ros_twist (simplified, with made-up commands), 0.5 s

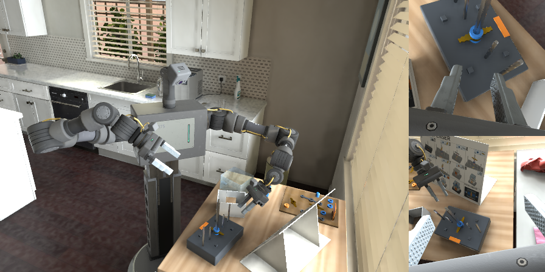R 506 -119 490, 41 71 -58, 87 -50 0, 110. L 484 216 172, -10 -66 -75, -99 13 2, 36. Base. Camera 1372 -379 1016, -83 36 -42, 38 92 4

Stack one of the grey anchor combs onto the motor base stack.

right_twist: {linear: {x: 0.000, y: 0.000, z: 0.000}, angular: {x: 0.00, y: 0.00, z: 0.00}}
right_gripper: {position: 0.110}
left_twist: {linear: {x: -0.034, y: 0.203, z: -0.038}, angular: {x: 0.05, y: 0.03, z: 0.70}}
left_gripper: {position: 0.036}
cmd_vel: {linear: {x: 0.000, y: 0.000}, angular: {z: 0.000}}
